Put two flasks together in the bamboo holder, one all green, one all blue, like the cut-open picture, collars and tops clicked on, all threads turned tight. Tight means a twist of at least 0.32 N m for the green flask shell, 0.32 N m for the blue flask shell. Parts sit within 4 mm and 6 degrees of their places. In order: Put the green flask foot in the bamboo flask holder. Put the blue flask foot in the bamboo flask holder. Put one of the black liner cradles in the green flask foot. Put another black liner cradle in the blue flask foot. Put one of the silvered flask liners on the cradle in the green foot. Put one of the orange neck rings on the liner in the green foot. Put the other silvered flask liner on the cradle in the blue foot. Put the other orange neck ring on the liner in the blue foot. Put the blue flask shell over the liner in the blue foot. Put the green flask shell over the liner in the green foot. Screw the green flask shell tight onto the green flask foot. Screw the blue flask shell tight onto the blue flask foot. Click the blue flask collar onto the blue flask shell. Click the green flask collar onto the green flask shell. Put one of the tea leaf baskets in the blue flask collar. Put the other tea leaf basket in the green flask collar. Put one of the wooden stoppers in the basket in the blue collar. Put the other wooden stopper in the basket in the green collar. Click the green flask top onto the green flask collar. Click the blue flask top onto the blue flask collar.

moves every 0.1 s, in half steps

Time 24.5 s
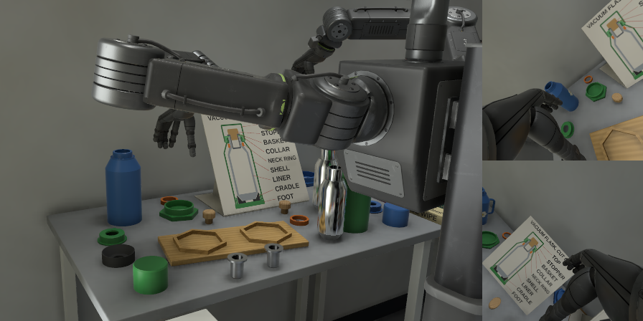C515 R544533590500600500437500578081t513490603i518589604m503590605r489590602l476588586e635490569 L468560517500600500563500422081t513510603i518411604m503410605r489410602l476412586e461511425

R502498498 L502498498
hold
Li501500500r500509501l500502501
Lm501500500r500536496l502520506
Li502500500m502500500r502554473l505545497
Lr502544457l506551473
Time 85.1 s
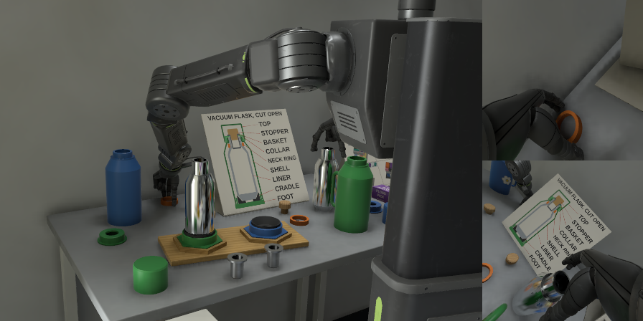C515 R565576588500600500427500569081t513490603i520589604m505589605r492534555l482533550e657520569 L451617592500600500541500409070t513502605i520420605m505419606r491466555l482468550e464528509

Rt500516501i500485501m500489500 L502502498t500490500i500513501m500511500
R502504498t500515501i500486501m500488500 Lt500490500i500512500m500512500
Rt500512500i500488500m500488500 Lt500490500i500510500m500512500
Rt500513500i500488500m500488500 L502500496t500490500i500510500m500512500
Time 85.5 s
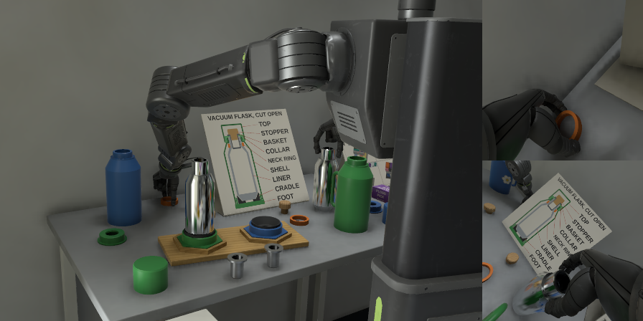C515 R565577588500600500427500569052t513508605i520571606m505574605r492534555l482533550e657520569 L451617592500600500541500409047t513493605i520433606m505432606r491466555l482468550e464529510

Rt500514500i500489500m500488500 Lt500502500i500506500m500501500
Rt500512500i500488500m500488500 Lt500491499i500503499m500503498r500500499l500499500
Rt500510500i500488500m500488500 L502496498t501479497i499506498m500507497r500500497l501499498
Rt500499500i499498500m500491500 L502474496t502470495i499510498m499511497
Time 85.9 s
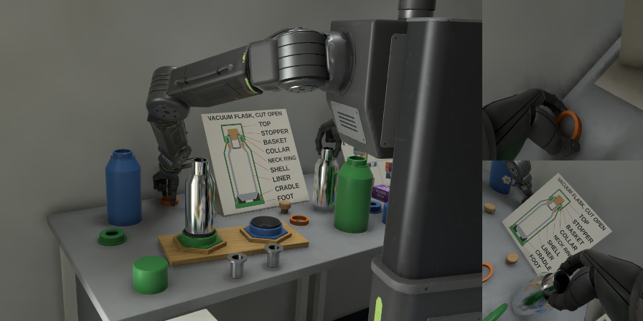C515 R565577588500600500427500569032t512517605i521562606m505562606r492534555l482533550e657520569 L451617592500600500541500409046t513492605i520434605m505433605r491466554l482467549e464529510

Rt501510497i499495498m500498498r500500499l501500499 L505444490500504500500t502473495m499512497
Rt502523493i498491497m500496497r500500497l501500498 L514410463500518500500t502472494i499515497m500516496r500500498l500500498
R502496498 L527386433500532500500m500516496r500500498
R500476496t502520495i499488498m500493498l501500498 L536372405500544500500r500500498l500500498
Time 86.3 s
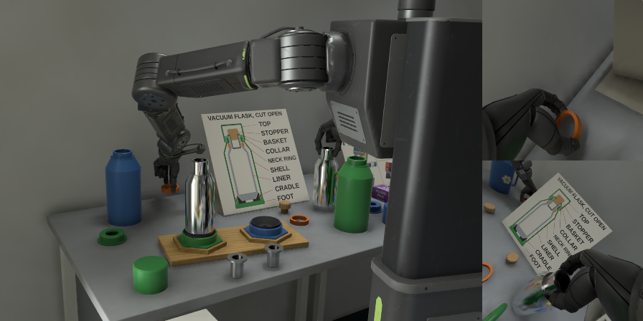C515 R565577589500600500427500569031t512519604i520563606m505562605r492534553l482533548e657520569 L453604586499600500531501405044t513491605i521435605m505433605r491466551l482467546e458521502

R493452491500498500500m500492497r500500498l501500498 L544366390498552500500
R465434472500490500500t503521494i498486497m500490497r500500498 L547366384498554498500r500500498l500499498
R431426450500480500500t503518495i498487497m500492498r500500498l500500498e441464524 L549366383498556498500
R401430431500470500500t503521494i498486497m500491498r500500498l500500498e414464529 L551372379498558496500
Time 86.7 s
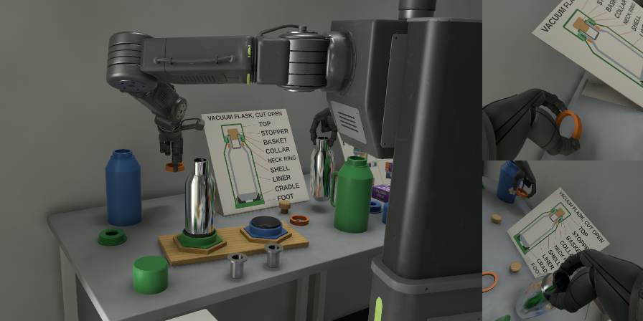C515 R559567584500600500423500564030t512519604i521562606m505561605r492534551l483533546e654517571 L459582568499600500503500400044t513491605i521435605m505433605r492466549l482466544e451511479

R384432419500466500500t503524493i498485496m499490497r500500498e394464529 L552378373498562496500t501471494r500499498l500499499
R379440407500464500500t504527491i497484495m499489496r500500498l500501498e385470522 L557392363498568498500e516502355
R384448397500462500500i497484496r500501498e382476515 L560406354498572498500e529514360
R394458382500460502500e387482506 L565424346498576498500e536518367
